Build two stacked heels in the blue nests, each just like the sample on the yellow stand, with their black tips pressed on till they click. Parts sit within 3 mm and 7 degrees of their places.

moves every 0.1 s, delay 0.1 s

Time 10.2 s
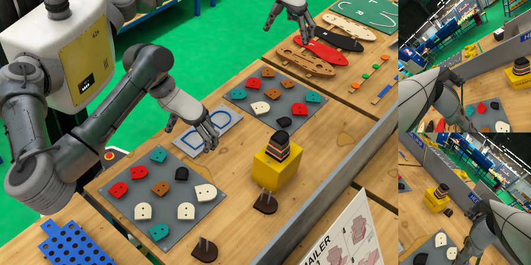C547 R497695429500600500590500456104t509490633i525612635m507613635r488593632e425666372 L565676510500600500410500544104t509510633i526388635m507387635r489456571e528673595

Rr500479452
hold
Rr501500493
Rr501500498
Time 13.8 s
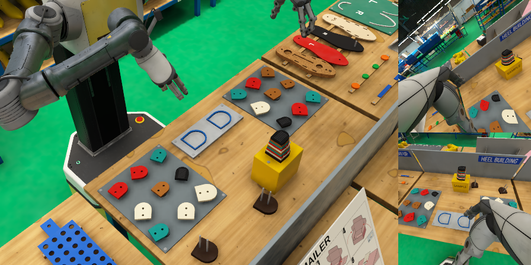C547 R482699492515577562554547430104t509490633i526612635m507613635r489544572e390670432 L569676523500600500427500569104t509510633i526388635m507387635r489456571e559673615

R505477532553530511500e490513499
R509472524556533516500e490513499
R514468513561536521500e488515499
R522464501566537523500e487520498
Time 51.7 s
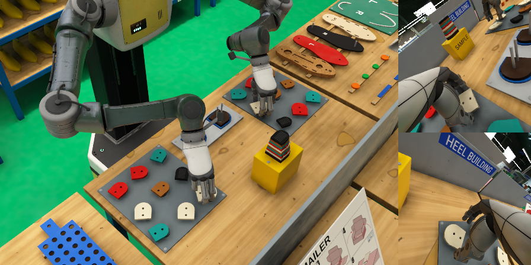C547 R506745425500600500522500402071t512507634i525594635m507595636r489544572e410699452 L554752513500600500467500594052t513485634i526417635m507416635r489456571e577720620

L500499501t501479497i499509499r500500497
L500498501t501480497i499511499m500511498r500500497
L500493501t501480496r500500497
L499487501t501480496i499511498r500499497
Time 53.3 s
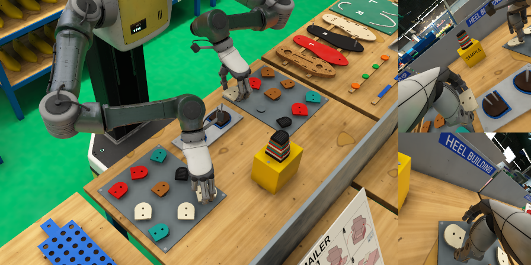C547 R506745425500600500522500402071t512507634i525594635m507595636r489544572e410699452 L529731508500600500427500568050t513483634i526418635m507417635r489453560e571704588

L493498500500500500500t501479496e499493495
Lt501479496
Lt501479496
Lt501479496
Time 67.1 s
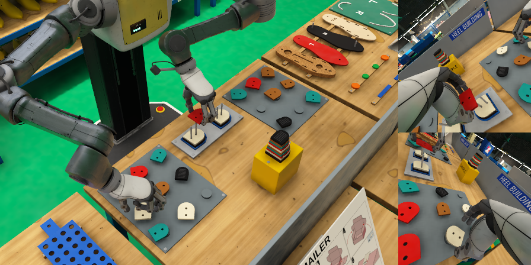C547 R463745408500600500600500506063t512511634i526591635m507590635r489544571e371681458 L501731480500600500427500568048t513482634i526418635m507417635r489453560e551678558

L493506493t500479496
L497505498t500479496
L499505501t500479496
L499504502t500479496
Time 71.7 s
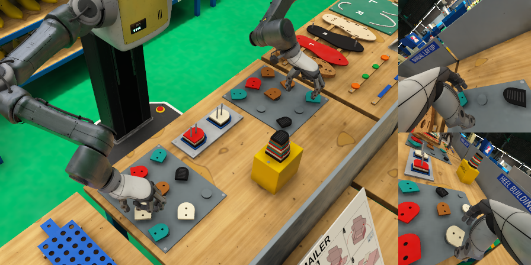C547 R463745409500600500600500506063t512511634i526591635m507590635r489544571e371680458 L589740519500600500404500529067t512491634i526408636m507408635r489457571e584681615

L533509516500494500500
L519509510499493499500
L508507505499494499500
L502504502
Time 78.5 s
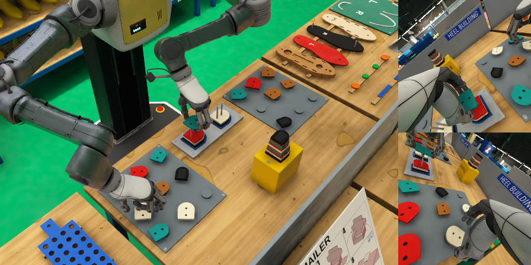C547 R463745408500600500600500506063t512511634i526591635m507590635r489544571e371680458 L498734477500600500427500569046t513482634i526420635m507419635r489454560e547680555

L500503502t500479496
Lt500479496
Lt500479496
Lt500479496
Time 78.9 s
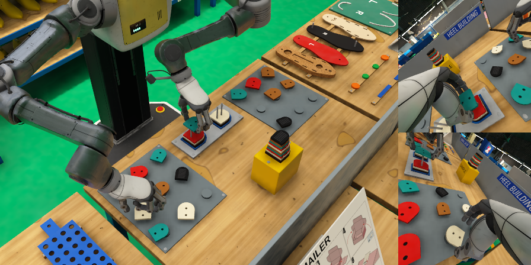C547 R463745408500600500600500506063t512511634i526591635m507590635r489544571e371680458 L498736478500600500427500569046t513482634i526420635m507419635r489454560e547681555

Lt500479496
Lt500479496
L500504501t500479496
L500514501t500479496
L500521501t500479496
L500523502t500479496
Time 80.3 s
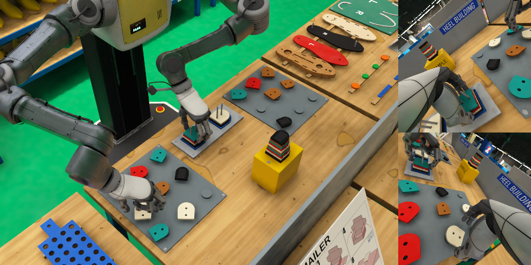C547 R463745408500600500600500506063t512511634i526591635m507590635r489544571e371680458 L498746478500600500427500569051t513485634i526417636m507416636r489454560e547687555

L504470504i500491500m500492500r500501506
L511462510500501500500i500494500m500495500r500501507
Re503502499 L522466518r500501506e521479517
L532479526500502500500r500501505e530485527
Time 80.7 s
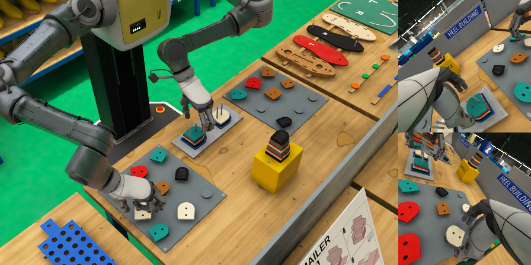C547 R463745408500600500600500506063t512511634i526591635m507590635r489544571e371680458 L501734480500600500428500569065t512490634i526408635m507409635r489455567e549681557

L539491531r500501503
L542497534
L542499534501501500500
L542500533e532499543
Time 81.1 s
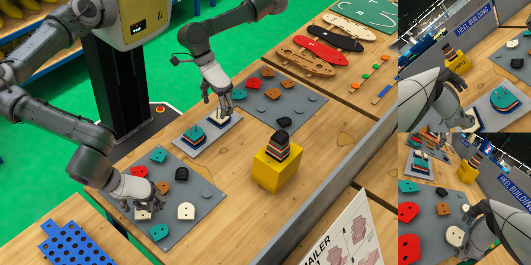C547 R463745408500600500600500506063t512511634i526591635m507590635r489544571e371680458 L517731492500600499429500571065t512490634i526408635m507409635r489457571e563678570

L542501533501501500500e528498544
L541503533500501500500e524500545
L541506533500502500500
L541509532
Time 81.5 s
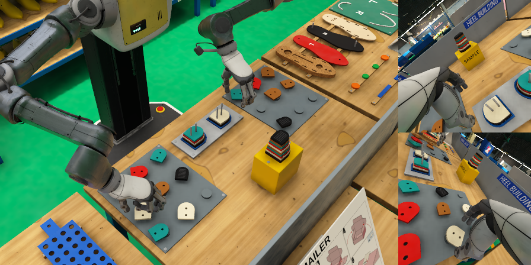C547 R463745408500600500600500506063t512511634i526591635m507590635r489544571e371680458 L534732505500600500431500572065t512490634i526408635m507409635r489457571e575678589

L541510532
L541512533501501499500e514505548
L540513533e512503548
L540513532500501500500e509503549
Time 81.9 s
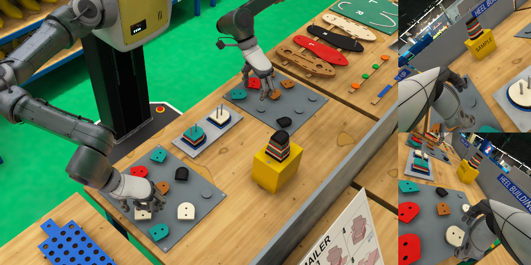C547 R463745408500600500600500506063t512511634i526591635m507590635r489544571e371680458 L551736518500600500432500573065t512490634i526408635m507409635r489457571e583680610

L538514530500501500500e506504546
Re502505498 L533513526500501500500e503503540
L524512520500501500500
L513510512500501500500
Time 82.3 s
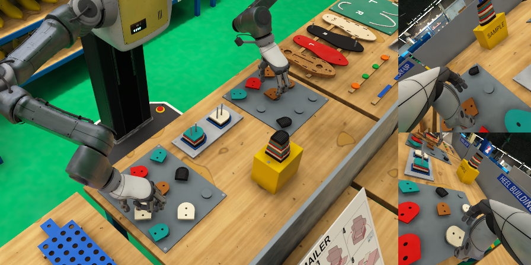C547 R463745409500600500600500506063t512511634i526591635m507590635r489544571e371681458 L566742530500600500433500574065t512490634i526408635m507409635r489457571e585681629

L505509505500501500500
hold
hold
hold
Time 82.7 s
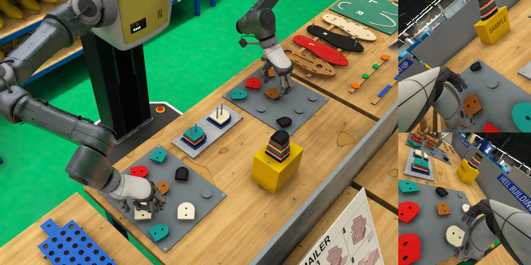C547 R463745408500600500600500506063t512511634i526591635m507590635r489544571e371680458 L568745531500600500434500575065t512490634i526408635m507409635r489457571e585683634

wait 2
L500507501t501496500i500504500m500503500
L500515501t500494500i500502500
L500517502t500498500m500501500
L500513502t500498500i500503500m500503500
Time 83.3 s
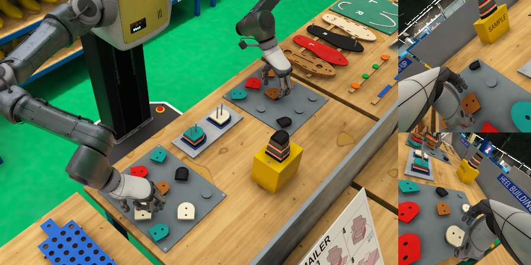C547 R463745408500600500600500506063t512511634i526591635m507590635r489544571e371680458 L568748531500600500434499575060t512487634i526411635m507411635r489457571e585685633

L500508501t501496500i500505500m500505500
L500504501i500505500m500505500
Lt501496500i500505500m500505500
Lt501497501i500505500m500505500
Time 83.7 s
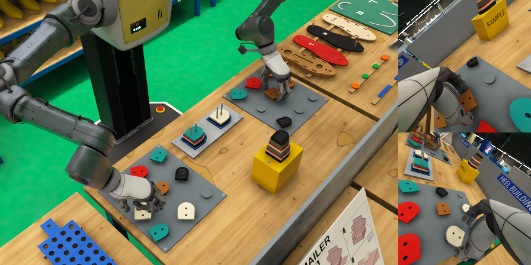C547 R463745408500600500600500506063t512511634i526591635m507590635r489544571e371680458 L568752531500600500434500575052t513483634i526415635m507415636r489457571e585688633

Lt501497501i500505500m500502500
Lt500501500i500502500m500500499
Lt500493499i499503500m500504499r500500499
Lt501485497i499506499m500508498r500500497
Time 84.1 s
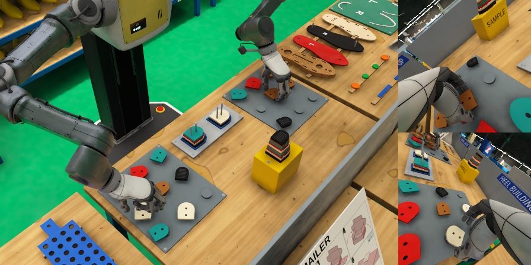C547 R463745408500600500600500506063t512511634i526591635m507590635r489544571e371680458 L568752531500600500434500575047t513482634i526419636m507417635r489457571e585688633

Lt502479496i499509498m500511498r500500497
Lt501481496i499510498r500500497
Lt501480496i499511498m499512497r500500497
L499494501t501480496r500500497
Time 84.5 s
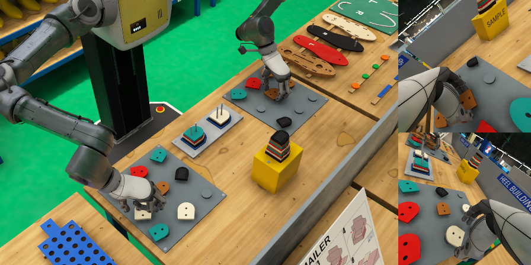C547 R463745408500600500600500506063t512511634i526591635m507590635r489544571e371680458 L568752531500600500434500575044t514479634i526420635m507418635r489457568e585688633

L498488500499499500500t501480496r500499497
L491479495t501480496m500511497r500499497
Re503503499 L482474488500499500500t501480496r500499497e500485479
L472475480t501480496
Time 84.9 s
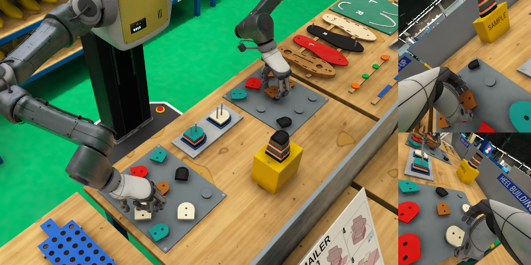C547 R463745409500600500600500506063t512511634i526591635m507590635r489544571e371680458 L567748530500600499433500575044t514480634i526420635m506419635r489456564e585686632

L465479475500499500500t501480496r500499498
L461481472500498500500t501480496
L460482472t501480496r500498499e491494449
Re503500499 L460483472500499500500t501480496e488491449
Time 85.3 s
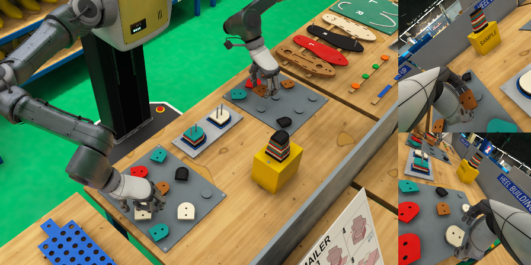C547 R463745408500600500600500506063t512511634i526591635m507590635r489544571e371681458 L554739520500600500432500573044t514480634i526420635m507419635r489455561e584682616

L460483473500498500500t501480496
L460485472t501480496
L459487472500499500500t501480496
L458492471500499500500t501480496e476497451
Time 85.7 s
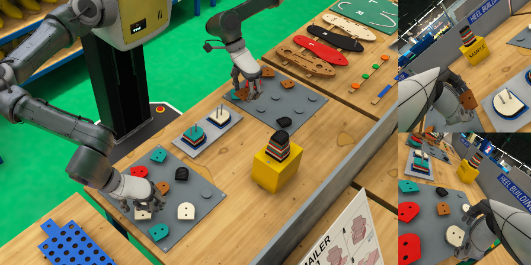C547 R463745408500600500600500506063t512511634i526591635m507590635r489544571e371680458 L537733508500600500430500572044t514480634i526420635m507419635r489453560e578679595

L459495471499498500500t501480496e473498453
L459497471499498500500t501480496e469497454
L459498472t500480496
L463498474499499500500t500480495
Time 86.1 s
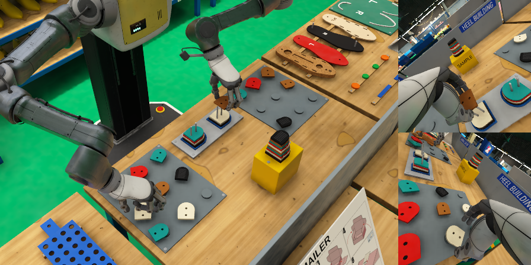C547 R463745408500600500600500506063t512511634i526591635m507590635r489544571e371680458 L520731496500600500428500570044t514480634i526420635m507419635r489453560e567678576

L468498478499498500500t500480495
L477498485t500480496
L486498492t500480496
L494498497t500480496
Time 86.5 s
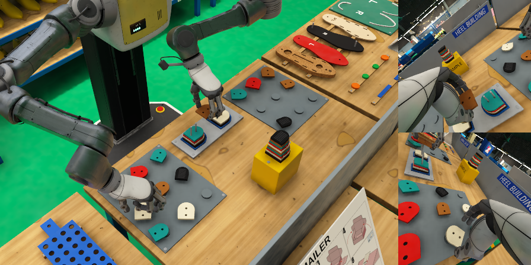C547 R463745408500600500600500506063t512511634i526591635m507590635r489544571e371680458 L506730486500600500427500568044t514480634i526420635m507419635r489453560e556678563

L499499500t500480496
Lt500480496
Lt500480496
L499499500t500480496
L492499494t500480496
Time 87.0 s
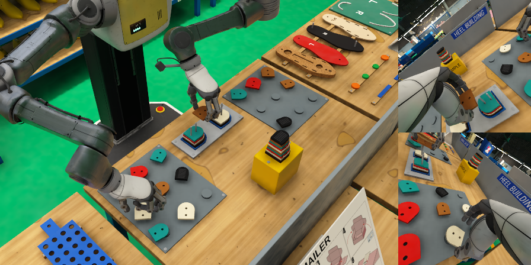C547 R463745408500600500600500506063t512511634i526591635m507590635r489544571e371680458 L505730485500600500427500568044t514480634i526420635m507419635r489453560e555678561

R500500502t500501500i500498500m500498500 L485500487t500480496
R500507501i500499500m500499500 L482503485t500480496
R500514501t500507500i499497500m500497500r500500499 L485505487500499500500t500480496e483502486
R500515502t500501500i500498500m500498500r500499500 L491506493t500480496e488502491
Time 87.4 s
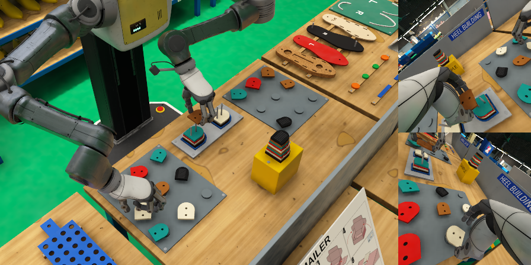C547 R463746408500600500600500506062t512511634i526590635m507589635r489544571e371681458 L500731480500600500427500568044t514480634i526420635m507419635r489453560e549679557

R500512502t500503500i500496500m500497500 L496506497t500480496e495503495
R500508502t501504500i500495500m500495500r500500501 L499505501t500480496
R500503502i500495500m500495500 L500503501t500480496
R500502502t501504500i500495500m500495500 L500504502t500480496
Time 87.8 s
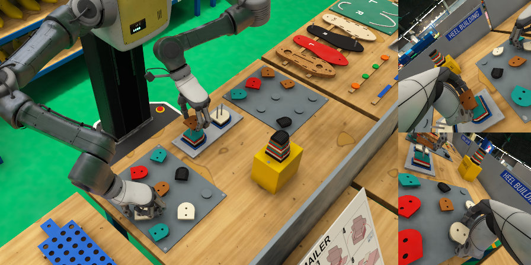C547 R463752408500600500600500506053t513516634i526585635m507585636r489543571e372683458 L498733478500600500426500568044t514480634i526420635m507419635r489453560e547679555

Rt501504500i500495500m500495500 L500503501t500480496
Rt501504500i500495500m500495500 L500503502t500480496
Rt500499500i499500500m500498500 L500502502t500480496
Rt500508499i500497500m500497499r500500499 Lt499480496m500510498
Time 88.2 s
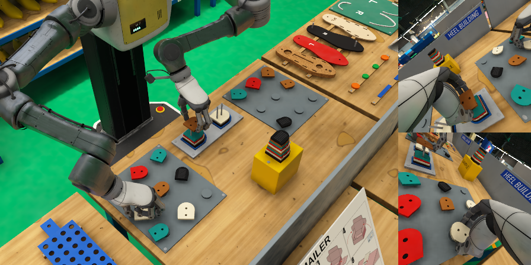C547 R463753409500600500600500506044t513519634i526580636m507580636r489543572e372683458 L498735478500600500427500568044t514480634i526420635m507419635r489453560e547680555

Rt501516497i499493499m500494498r500500497 Lt499480496
Rt502522495i499490498m499491497r500500497 L500499501t499480496
Rt501520496r500500497 Lt499480496
Rt501521496i499488498m499489497r500500497 L500500501t499480496
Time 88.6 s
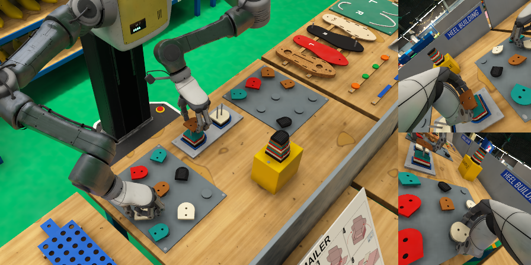C547 R463753409500600500600500506042t514521634i525580636m507579635r489544569e372683458 L498736478500600500427500568044t514480634i526420635m507419636r489453560e547681555

Rt501520496m500489497r500500497 L500507502t499480496
Rt501521496r500500497 L500514502t499480496
Rt501521496i499489498r500501497 L500518501t499480496
Rt501521495r500501497 L500518501t499485497i499508499m500508498
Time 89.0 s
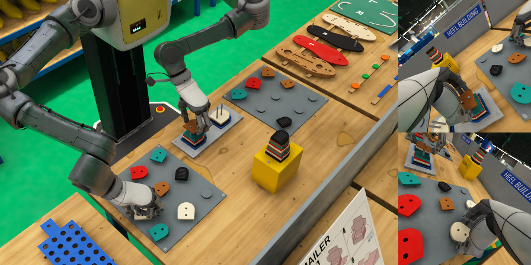C547 R463753409500600500600500506041t514521634i525579636m507578635r489544565e372683458 L498739478500600500426500568044t514480634i526420635m507419636r489453560e547683555

Rt501521495r500501497 L500513501t500495499i500503499m500503499
Rt501521495 L500506502t500501500i500499500m500499500
Rt501521495r500501498
R500497502t501521495 Li500499500m500499500
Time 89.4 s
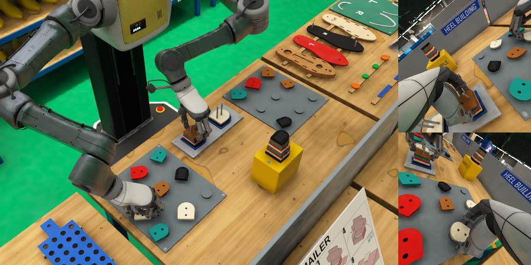C547 R463753409500600500600500506041t514521634i525579636m507578635r489545562e372683458 L498744478500600500426500568046t513481634i526419635m507418636r489453560e546686555

R500493501t501521495r500502499 Lt500501500i500499500m500499500
R500486503t501521496 L500497501i500498500m500498500
R504479512t501521496 L500488501t499505500i500495500m500495500r500501502
R509475522500502500500t501521495 L501476503500499500500t499508500i500492500m500492500r500502506e500486499
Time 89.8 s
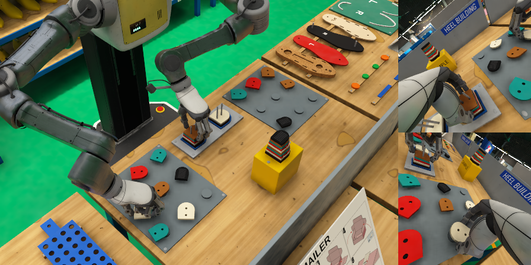C547 R463750409500600500600500506041t514521634i525579636m507578635r489547560e371682458 L498744478500600500427500568049t513482634i526418635m507416636r489453560e546686555

R513478530500508500500t501521495 L507468512500497500500t499509500i500490500m500491500r500503507e507480504
R515484535500513500500t501521495 L516467522500495500500r500502507e516480512
R516489538500516500500t501521495 L526477533500493500500t500502500r500501505e525485521
R517489539500517500500t501521495 L534489542500493500500e529479528
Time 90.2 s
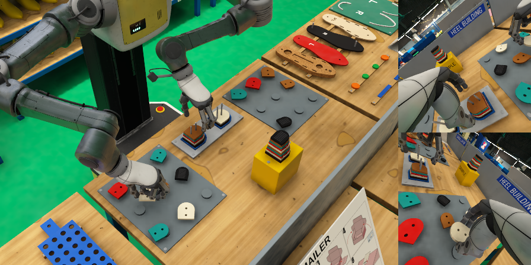C547 R468743419499600500600501496041t514521634i525579636m507578635r489547560e367676460 L501734482500600500424500565068t512491634i526407635m507406636r489456568e550680557

R517491539500518499500t501521495 L537497546501493500500e533484534
R516490538500518499500t501521496 L538498547501493500500e531480537
R515492538501517499500t500521496 L537501547501493500500e530479540
R516490538501517499500t500521495 L537501548501493500500e528484542
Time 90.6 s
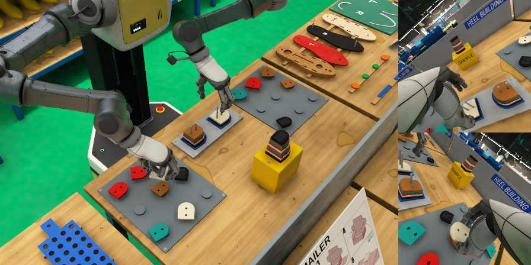C547 R475739435499600500596500472041t514521634i525579636m507578635r489547560e365674461 L515731499500600499418500557069t512492634i526406635m507406636r489457571e563672571

R517490538500518500500t500521495 L537504547501493500500e526495543
R517490538500518500500t500521495 L537509547501493500500
R517490537500517500500t500521495 L537513546501493500500
R516490537500517500500t500521495 L536515546501492500500
